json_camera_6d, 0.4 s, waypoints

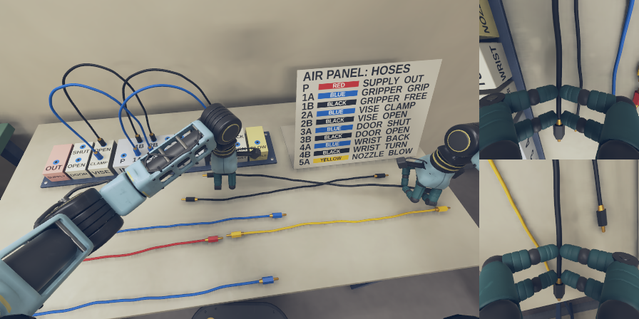R 468 85 653, 0 57 82, 20 -80 56, 0, tips 19 -8 109, 19 8 109, -19 10 109, -19 -10 109. L -38 51 679, 0 58 82, 2 82 -58, 0, tips 19 7 109, 19 -9 109, -19 -9 109, -19 9 109. Base. Head 0 54. Camera 643, 0 -58 -81
{"right": {"position": [0.468, 0.085, 0.653], "rotation": [-0.980, -0.162, 0.116, 0.199, -0.804, 0.561], "gripper": 0.000, "thumb": [0.019, -0.008, 0.109], "index": [0.019, 0.008, 0.109], "middle": [-0.019, 0.010, 0.109], "ring": [-0.019, -0.010, 0.109]}, "left": {"position": [-0.038, 0.051, 0.679], "rotation": [1.000, -0.016, 0.007, 0.017, 0.818, -0.575], "gripper": 0.000, "thumb": [0.019, 0.007, 0.109], "index": [0.019, -0.009, 0.109], "middle": [-0.019, -0.009, 0.109], "ring": [-0.019, 0.009, 0.109]}, "base": [0.000, 0.000, 0.000], "head": [0.001, 0.949]}

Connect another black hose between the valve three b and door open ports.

{"right": {"position": [0.468, 0.077, 0.642], "rotation": [-0.980, -0.164, 0.113, 0.199, -0.800, 0.566], "gripper": 0.000, "thumb": [0.019, -0.003, 0.106], "index": [0.019, 0.000, 0.104], "middle": [-0.019, 0.002, 0.104], "ring": [-0.019, -0.003, 0.105]}, "left": {"position": [-0.038, 0.043, 0.667], "rotation": [1.000, -0.015, 0.010, 0.018, 0.814, -0.581], "gripper": 0.000, "thumb": [0.019, 0.003, 0.106], "index": [0.019, -0.003, 0.105], "middle": [-0.019, -0.003, 0.105], "ring": [-0.019, 0.002, 0.105]}, "base": [0.000, 0.000, 0.000], "head": [0.000, 0.949]}
